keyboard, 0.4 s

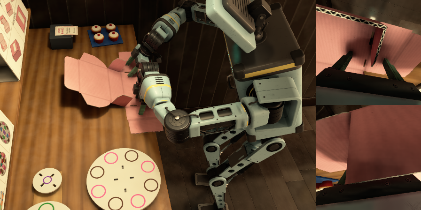R -59 1172 1280, -56 82 -10, 18 0 -98, 75. L -1 1176 1050, -15 99 -3, 17 0 -98, 89. Base. Camera 2092, 5 74 67, 100 -7 0

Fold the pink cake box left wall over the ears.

R> d1 L> a40 r40 s6 i2 l13 x54
